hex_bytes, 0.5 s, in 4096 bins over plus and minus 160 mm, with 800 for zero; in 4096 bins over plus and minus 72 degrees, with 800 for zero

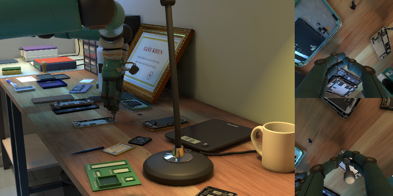R -110 332 1224, 0 100 0, -35 0 -94, 4, tips 0 -10 145, 12 9 146, -12 13 145. L -137 353 1381, -20 95 -23, -34 -29 -90, 0, tips 0 6 145, 12 -4 146, -12 -3 146. Base. Camera 391, -1 25 97, 100 2 0

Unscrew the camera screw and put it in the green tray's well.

8008017C5800800800FFF800800800800800800800800800800800800800800800FFF800800800800800800800800800800800800
